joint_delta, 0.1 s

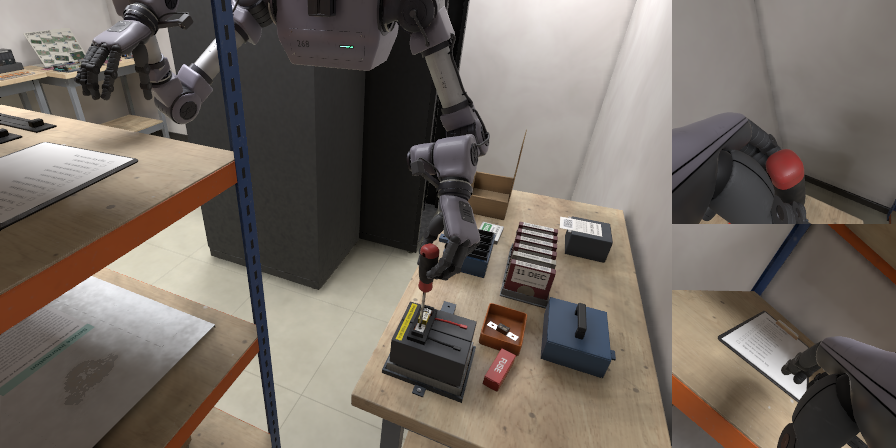R joints 38 23 123 -155 106 -170, 536 -223 543, 26 -1 -97, 97 5 26, 96, tips 15 -12 123, 26 105 124, 5 106 125, -16 106 122, -40 102 103. L joints -7 27 115 10 -65 65, 488 391 273, 31 -33 -89, -73 -68 0, 24, tips 16 -26 124, 22 -66 125, 5 -65 124, -12 -43 56, -28 -41 51. Torso joints 749. Base. Camera 1145 476 755, -79 -33 -52, -39 92 0

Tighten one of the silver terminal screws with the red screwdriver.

R500501501500501500500 L495648461829602245485t502463485i498520493m500515494r500500500l500500500 B500500500
